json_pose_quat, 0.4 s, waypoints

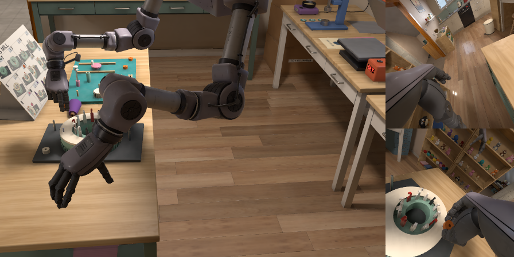R 479 -239 159, 1 0 -100, 25 97 0, 17, tips 15 30 124, 22 61 125, 5 63 125, -12 43 56, -28 40 51. L 593 424 327, 0 0 -100, -100 0 0, 96, tips 15 12 123, 26 -105 124, 5 -106 125, -16 -106 122, -40 -102 103. Base. Camera 740 1144 947, -42 -72 -55, -87 49 3
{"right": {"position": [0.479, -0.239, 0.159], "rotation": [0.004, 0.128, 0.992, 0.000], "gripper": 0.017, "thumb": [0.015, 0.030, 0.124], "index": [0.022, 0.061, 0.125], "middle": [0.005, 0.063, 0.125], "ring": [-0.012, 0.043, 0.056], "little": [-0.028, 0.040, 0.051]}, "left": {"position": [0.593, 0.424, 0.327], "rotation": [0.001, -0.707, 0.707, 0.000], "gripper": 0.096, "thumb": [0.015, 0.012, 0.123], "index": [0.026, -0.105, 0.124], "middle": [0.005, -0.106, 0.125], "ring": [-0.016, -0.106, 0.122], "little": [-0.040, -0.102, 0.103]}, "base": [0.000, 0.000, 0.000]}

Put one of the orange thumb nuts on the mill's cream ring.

{"right": {"position": [0.503, -0.209, 0.130], "rotation": [0.000, -0.052, 0.999, -0.002], "gripper": 0.002, "thumb": [0.016, 0.042, 0.121], "index": [0.022, 0.057, 0.124], "middle": [0.005, 0.056, 0.122], "ring": [-0.012, 0.042, 0.056]}, "left": {"position": [0.592, 0.424, 0.327], "rotation": [0.000, -0.707, 0.707, 0.000]}}
